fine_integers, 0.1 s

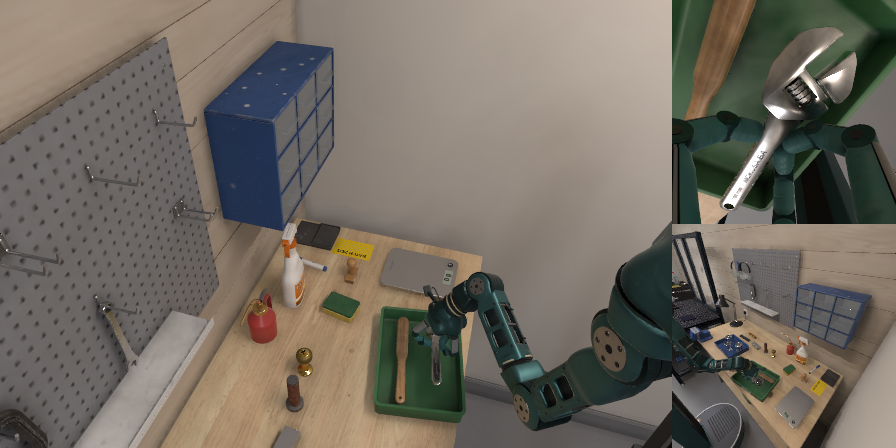R 343 -290 79, -1 0 -100, -98 -18 1, 12, tips 0 -29 136, 7 4 136, -5 3 135. Camera 350 552 1170, 23 -72 -65, -95 -31 0
34336,-29047,7898,24064,-20140,-72,1187,0,-2918,13622,660,381,13573,-511,295,13548

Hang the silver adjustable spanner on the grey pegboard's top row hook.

34862,-28833,8490,24178,-19357,169,1211,0,-1656,12984,-1090,-619,11918,1231,-701,11889
